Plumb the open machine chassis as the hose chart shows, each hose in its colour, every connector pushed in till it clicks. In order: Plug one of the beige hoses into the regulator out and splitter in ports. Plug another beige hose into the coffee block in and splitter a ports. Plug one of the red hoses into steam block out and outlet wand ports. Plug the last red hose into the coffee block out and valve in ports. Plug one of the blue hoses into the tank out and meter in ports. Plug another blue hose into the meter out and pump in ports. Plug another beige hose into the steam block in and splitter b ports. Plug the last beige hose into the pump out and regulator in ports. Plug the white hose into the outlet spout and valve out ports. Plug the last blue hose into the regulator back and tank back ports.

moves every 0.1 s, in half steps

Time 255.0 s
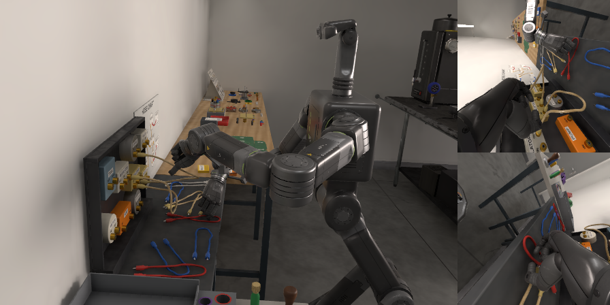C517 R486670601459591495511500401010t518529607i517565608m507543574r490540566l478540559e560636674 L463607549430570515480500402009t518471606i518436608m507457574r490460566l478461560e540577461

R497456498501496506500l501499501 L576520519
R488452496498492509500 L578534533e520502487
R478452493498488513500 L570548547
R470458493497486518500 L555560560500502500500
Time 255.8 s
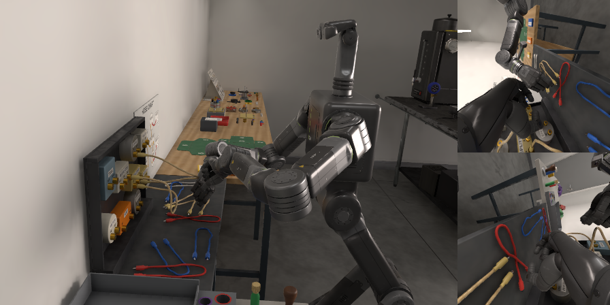C517 R475655597444582484527500404010t518529607i517565608m507543574r490540566l479539560e551632674 L484629569430570516478500402009t518471606i518436608m507457574r490460566l478461560e537589466

R460494487494486518500 L514570572499502502500
R457496488494486518500 L514568572
R454500485494484515500 L512568574500502500500
R455506484495486514500 L510566574500502500500
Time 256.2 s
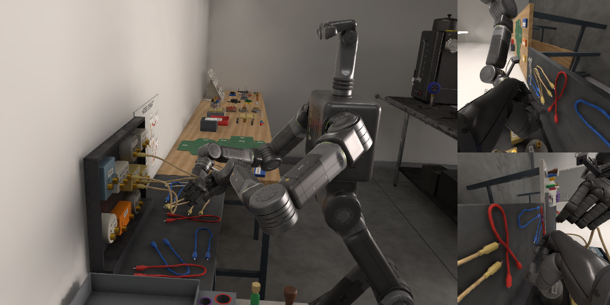C517 R466655594437574475537500407010t518529607i517565608m507543574r490540566l479539560e546631670 L486644584430570516477500403009t518471606i518436608m507457574r490460566l478461560e532604479

R456512485496490512500 L510562574
R465518487497494508500 L509554569
R479522492 L508542556
R491516496 L504526535
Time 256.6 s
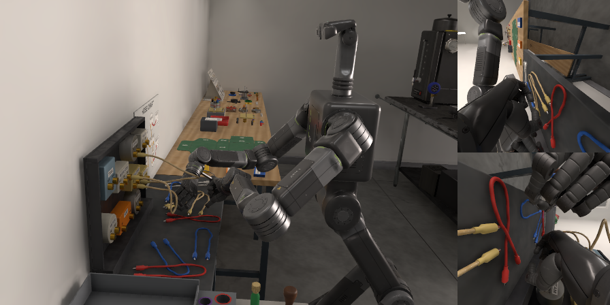C517 R458658591435570470542500409010t518529607i517565608m507543574r490540566l479539560e542630665 L487656598430570516477500403009t518471606i518436608m507457574r490460566l478461560e531615492

R498508499 L504510515
R501500498
L503498500
hold
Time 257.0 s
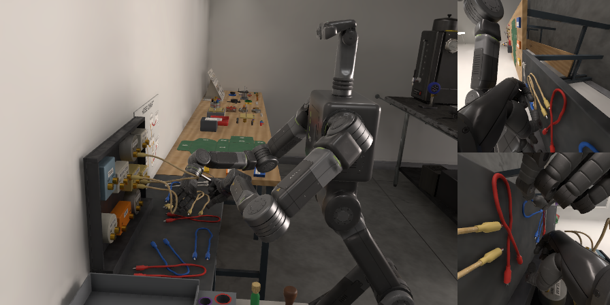C517 R457660590435569470542500409010t518529607i517565608m507543574r490540566l479539560e542630664 L487657600430570516477500403009t518471606i518436608m507457574r490460566l478461560e531616494

hold
hold
hold
R501496498
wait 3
